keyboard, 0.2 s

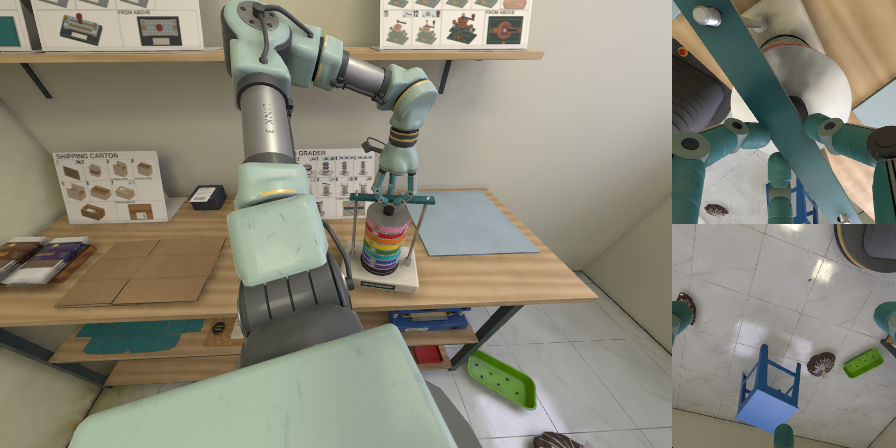R 393 326 -508, 1 100 0, 15 0 99, 140, tips 0 -79 146, 67 39 146, -68 39 147. L 144 335 490, 0 100 2, 17 -2 99, 25, tips 0 25 146, 14 -12 143, -14 -12 143. Base. Head 74 41. Camera 646, 0 65 76, 100 0 0

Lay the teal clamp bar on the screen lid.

R> w1 x1 L> r4 x15
